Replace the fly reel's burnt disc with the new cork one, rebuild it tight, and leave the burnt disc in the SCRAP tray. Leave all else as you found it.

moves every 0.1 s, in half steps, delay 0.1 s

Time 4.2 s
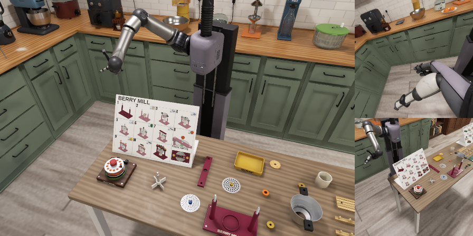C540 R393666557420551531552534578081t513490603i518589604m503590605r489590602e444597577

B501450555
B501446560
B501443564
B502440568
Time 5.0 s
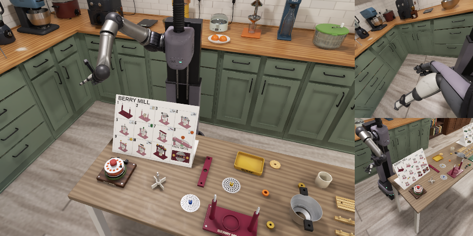C540 R372666522414551498518535592081t513490603i518589604m503590605r489590602e410597558

B503428582
B503427583
B503426584
B503425585
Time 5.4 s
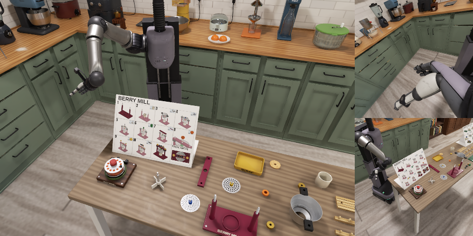C540 R366666496417551477495535594081t513490603i518589604m503590605r489590602e394597541

B503425585
B503425585
B503425584
B503426583
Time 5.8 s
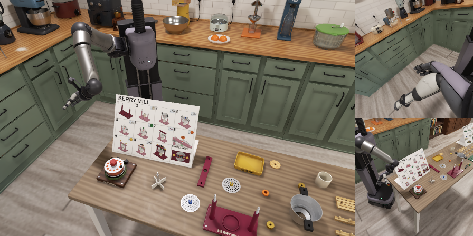C540 R366666472424551459475535590081t513490603i518589604m503590605r489590602e385597525

B503428581
B503430579
B502432577
B502434575
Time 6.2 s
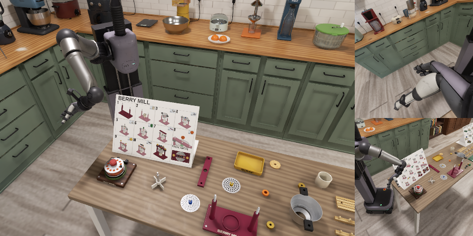C540 R372666447436551442453535581081t513490603i518589604m503590605r489590602e377597502

B502437572
B502440568
B501443564
B501447560
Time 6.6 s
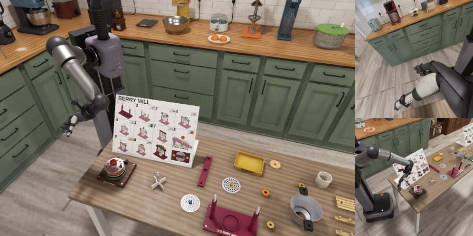C540 R382666426450551430437535569081t513490603i518589604m503590605r489590602e376597482

B501451555
B500455550
B500460546
B500465541
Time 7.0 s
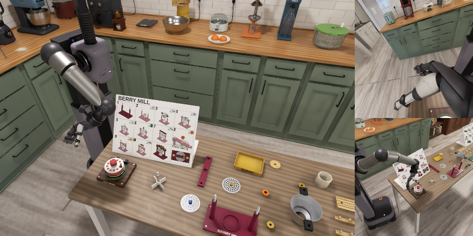C540 R394666412463551422426534558081t513490603i518589604m503590605r489590602e378597465

B500469535
B500474529
B500479523
B499485517
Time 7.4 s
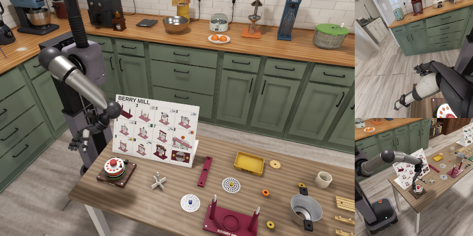C540 R402666404471551419420534549081t513490603i518589604m503590605r489590602e380597455

B499490512
B500495506
hold
hold
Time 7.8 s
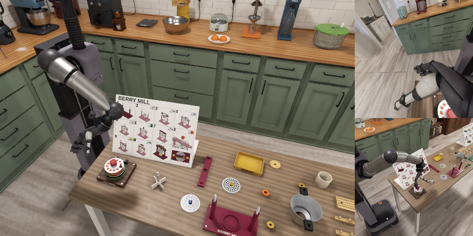C540 R405666401475551418418535546081t513490603i518589604m503590605r489590602e382597452

hold
hold
hold
hold
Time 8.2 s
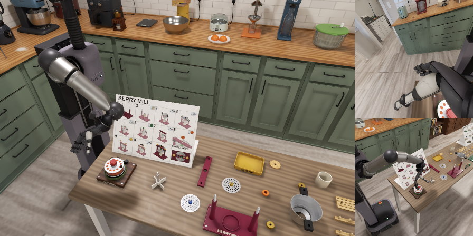C540 R405666401475551418418534546081t513490603i518589604m503590605r489590602e381597452

Ri501500500r500489501
Rm501500500r500467495
Ri502500500m502500500r501448474
Rr502455458
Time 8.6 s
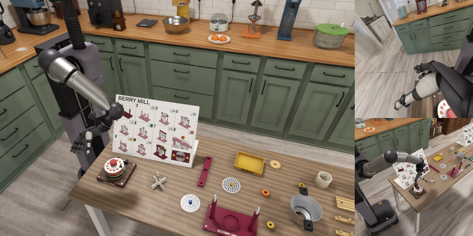C540 R405666401475551418418534546081t513490603i519589604m504590605r490558597e381597452

Rr502476459
hold
Rr501501491
Rt500501501i500497501m500498500r500500497
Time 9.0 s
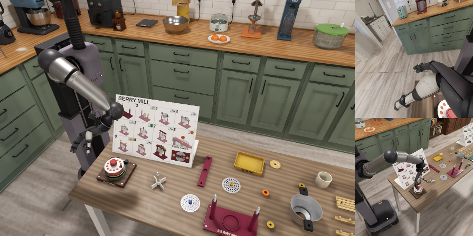C540 R405666401475551418418534546081t513489603i520589604m505590605r492534557e381597452

R501500505503498502500t500510501i500487501m500490500
R503504507511496505500t500512501i500486501m500488500
R505512510520492505500t500512501i500488500m500488500
R509516512528488508500i500491500m500488500
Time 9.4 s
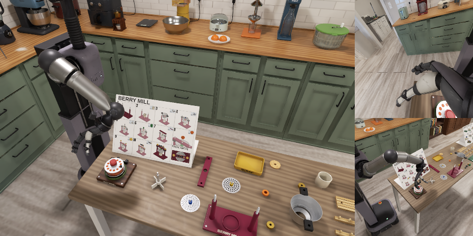C540 R406666402475554419417531546068t513497604i520576606m505580605r492534556e382597452

R510520515533484511500i500496500m500494500
R511522516538482511500t500503498i500496500m500495500
R511524516540480511500t500502500i500500499m500499500
R511524516540480511500t500511500i500493499m500492499r500500499
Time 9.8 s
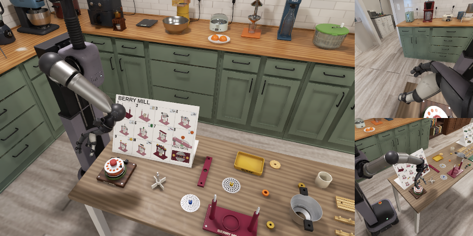C540 R408671405479570432411515542053t513505605i520570605m505571605r492534556e382600450

R511526516539478509500t500504500i500499500m500497500r500500499
R511526516538476507500r500501500
R511526516539476505500t500500499r500500501
R510526515537476504500m500501500
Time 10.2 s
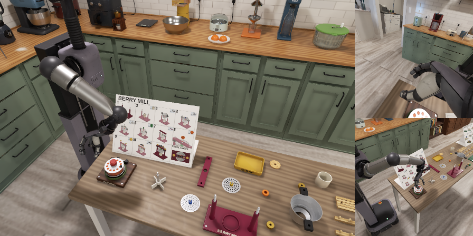C540 R410676407484583446405502533046t513510605i520568605m505568605r492534555e382602448

R510526515537474504500
R511526516537472501500
R511526516538472500500
R511526516536472498500
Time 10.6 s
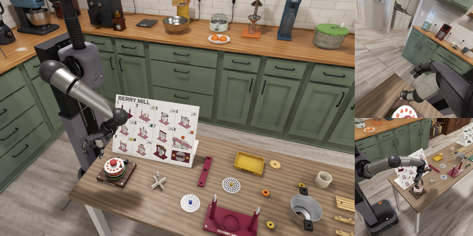C540 R412682411490594467401494514046t513510604i520569605m505568605r492534556e381606446

R510526515536472498500
R511526516535472496500
R510524515534474495500
R511522513529476494500
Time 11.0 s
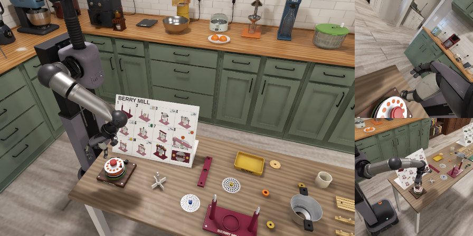C540 R414687413495599485400495498046t513510604i520569605m505568605r492534556e380608444

R507518511522480495500
R506514509518484494500
R503508507
R502502504505496499500
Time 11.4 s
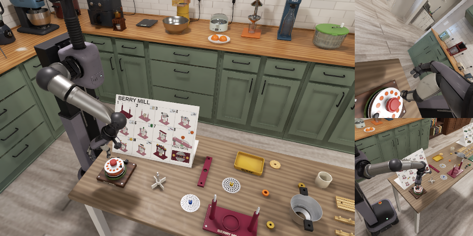C540 R416690415499600499401499485046t513510604i520569605m505568605r492534556e379610443

hold
R499498502
hold
hold
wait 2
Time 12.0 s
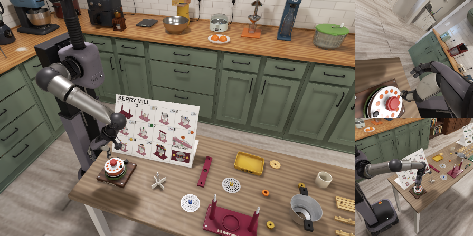C540 R416691415500600500401500485046t513510604i520569605m505568605r492534556e379611442

R500496504
hold
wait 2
R506506506500508500500t500502501i500499500m500499500
R512516512500516500500t500508500i500497500m500497500r500500499
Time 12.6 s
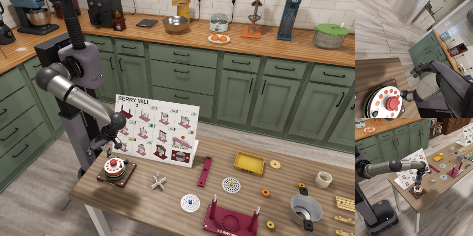C540 R416690416500600500401500485046t513510604i520569605m505568605r492534556e378610442

R520528517500528500500t500502500m500498500
R525536520498536499500t500508499i500496499m500496499
R529540522498542499500t500498500i500499500m500499500
R529540522500542500500i500501500m500501500
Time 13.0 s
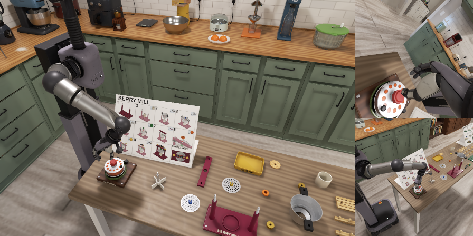C540 R420697419500600500400500506035t513517604i520565605m505565605r492534555e385616443

R527536521501538498500m500501501
R522530518501538498500i500501500m500501500
R513518513498562499500
R505510508498592499500t500499500
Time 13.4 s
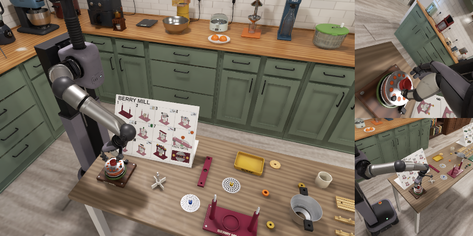C540 R425703422500600500406500533040t513513604i520566605m505566605r492534555e390622443

R498504503500614500500
R499504502501622498500
R499502502501622498500e434530467
R499502502500622500500e412532463
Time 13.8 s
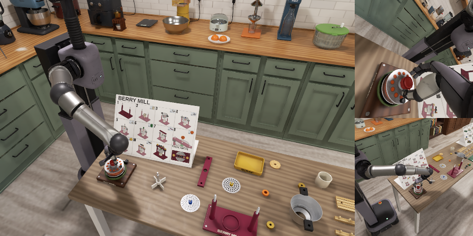C540 R425704422500600500451501587041t513513604i520566605m505566605r492534555e384627439

R499502502500624500500
R497502501500624500500e386520473
R498500503501624498500
R498500503501622498500
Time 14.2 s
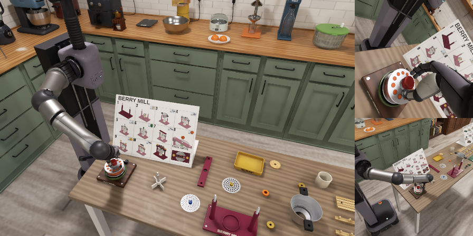C540 R424705421500600499525501597041t513513604i520566605m505566605r492534555e364631434

R500502504501622498500
R501502503500622500500
R501502503500616500500
R501502503501610498500
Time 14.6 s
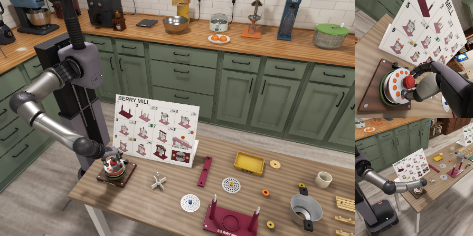C540 R424705421499600499580501561041t513513604i520566605m505566605r492534555e349632434

R501500505502584497500
R504498505
R502498504500518500500
hold
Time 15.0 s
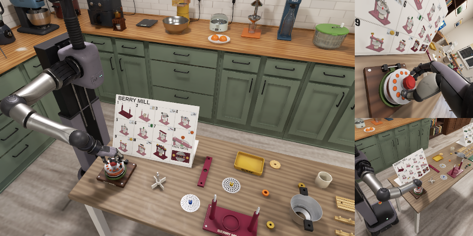C540 R424705422500600500598500519041t513513604i520566605m505566605r492534555e336638437

hold
hold
Rt500501500i500499500
Rt500509500i500491500m500491500
Rt500505500i500498500m500498500
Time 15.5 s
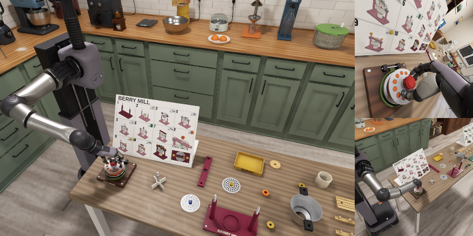C540 R424705422500600500598500519041t513513604i520566605m505566605r492534555e335638437

Rt501519496i499491499m500491498r500500499
Rt500503500i500495500m500495500r500500501
Rt500497500i500496500m500496500r500500501
Rt500506499i500497500m500497500r500500501
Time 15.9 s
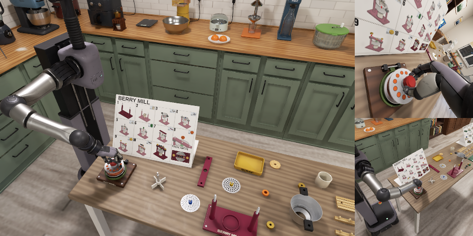C540 R424705422500600500598500519026t513521604i520559605m505559605r492534555e335638437

Rt502524492i499490497m500491496r500500498
Rt504538483i498482493m499484492
R499500502500478500500t504537482i498481493m499482492
R500498500500444500500t505537481i497480492m499480491r500500498
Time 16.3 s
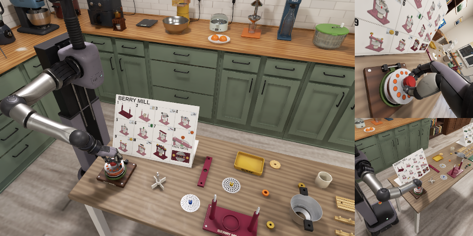C540 R424706422500600500598500522022t513523604i520557605m504558604r492534554e336637437

R502498501500414500500r500500498e569468483
R502498501500390500500t503535483i498480493r500500498
R503498502501376498500t501533484i499480493m501482493r500500498
R503498502501368498500t499532485i499481494m502484493r500500498
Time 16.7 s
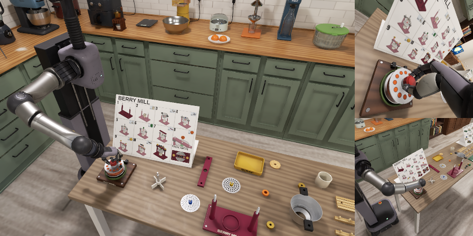C540 R424706421499600499575501567021t516524604i519558605m503557604r492534552e346633435

R502498504501368498500t498529487i498483495m501485494r500500498
R502498504500366500500t497527489i499485496m501486495r500500498
R501498505500366500500t497525490i499486496m500487495r500501498
R501498505500366500500t497523491i499487496m501488495r500501498
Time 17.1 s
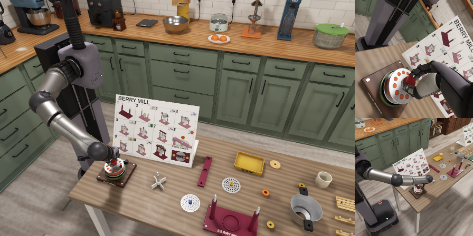C540 R424705421501600500492500600022t514523604i520557605m505558605r492534549e373632435

R501498505499368502500t497522492i498489497m500489496
R501498505499368502500t497520493i498491497m500490496r500501499
R500498504499366502500m500491497r500501499
R500498504499366502500t498522493m500490497e534468518
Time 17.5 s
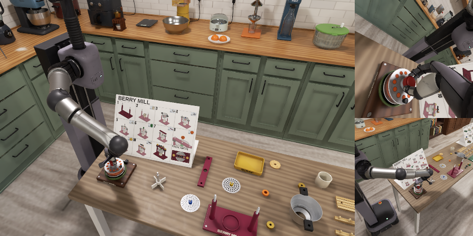C540 R424705421501600500429500570023t514522604i520556605m505557605r492535548e383632438

R500498504499366502500t498523492i499490497r500501499
R500498504497366501500
R500498504498366499500t498524492m499489496
R498498503498366499500i498489497
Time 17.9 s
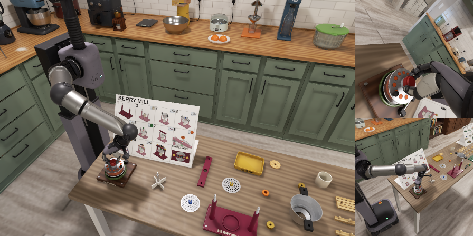C540 R425705421500600500400500496023t513522604i521557605m506558605r492536547e387626440

R498498503500366500500m499488495
R498498503500366500500
R498498503500366500500
R498498503498366499500
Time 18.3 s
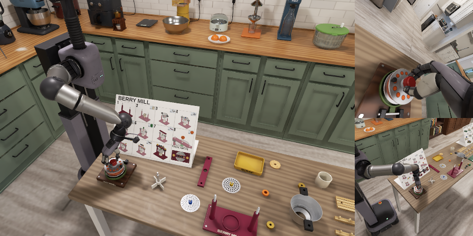C540 R425705421500600500435500424022t512522604i520556605m505558605r492536547e380619440

R496498502498366499500e397494482
R496498502500366500500t501524491i498491497m500489496
R496498502500366500500
R496498502501366498500
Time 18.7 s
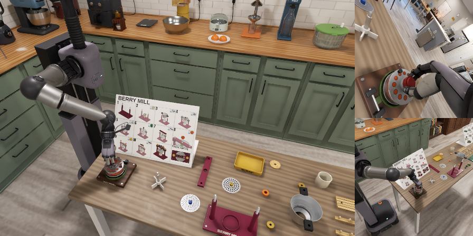C540 R425705422499600500511500401023t512521604i520555605m505557605r492536547e364617437

R498498503499372497500
R499498502499410497500e429516506
R499498502
R500498500499486497500
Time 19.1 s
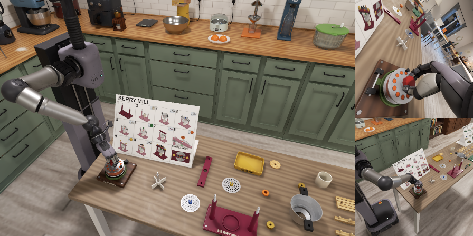C540 R424705422500600500571500430023t515522604i520557605m505557605r492536547e345620437

hold
hold
R500498500500502500500t498519494i499492498m500492497
R500498500500508500500t499506498i500497499m500497499
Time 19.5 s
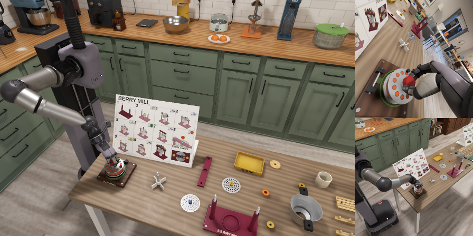C540 R424705422500600500573500432023t515522604i520557605m505557605r492536547e343620437

R500498500500514500500t500499500i500501500m500501500
R499498502501522498500t500498500i500502500m500502500
R501498503501542498500t500497500i499503500m500503500
R501500503501566498500t499497500i499504500m500504500
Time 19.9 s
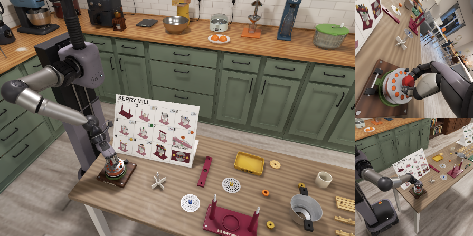C540 R424705421500600500563500422028t515519604i520560605m505559605r492536547e345621437

R502500504498594499500t498493500i499507500m500506500r500499504
R502498504498616499500i500505500r500497505
R504498505498628499500t498496500r500498506
R504498505500632500500t499499500r500499505
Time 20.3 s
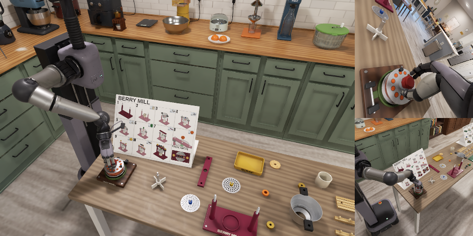C540 R424705421500600500512500401039t514513604i520565605m505565605r492534550e357618436

R501498505500634500500r500500504
R500498504500634500500
R500498504500634500500
R500498504500634500500
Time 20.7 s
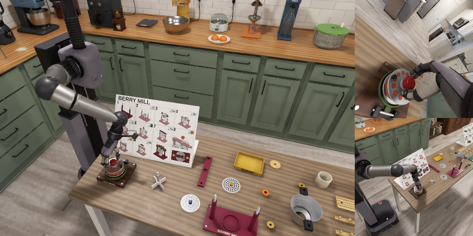C540 R424705421501600500427500431040t513513604i520565605m505565605r492534555e379619439

R500498504500632500500
R501498503500632500500
R501498503500632500500
R501498503500634500500
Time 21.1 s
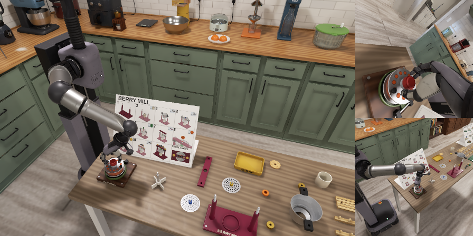C540 R425705422500600500400500497040t513513604i520565605m505565605r492534555e385624440

R499498502500634500500
R499498502500632500500
R499498502501632498500
R499498502501632498500
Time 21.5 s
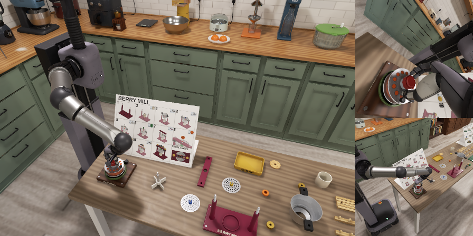C540 R425705422500600499430500572040t513513604i520565605m505565605r492534555e385630439

R499498502500634500500
R498498503500634500500
R498498503500634500500
R498496503501634498500
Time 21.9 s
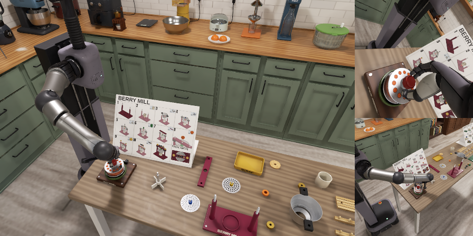C540 R425705421500600499516501599040t513513604i520565605m505565605r492534555e368631434

R498498503501634498500
R498498503500632500500
R500498504500622500500
R501498505499612497500
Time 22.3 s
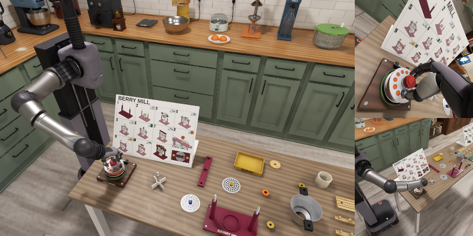C540 R424705421499600499583502556040t513513604i520565605m505565605r492534555e346632435

R503498507500590496500
R506496506500554496500
hold
hold
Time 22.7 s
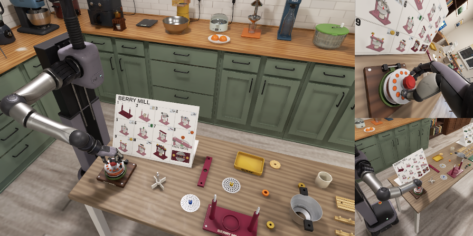C540 R424705422501600500598499520040t513513604i520565605m505565605r492534555e336637437

hold
R499500502
Rt500508500i500493500m500493500
Rt500503500i500499500m500499500
Rt500509499i500496500m500496499r500500499
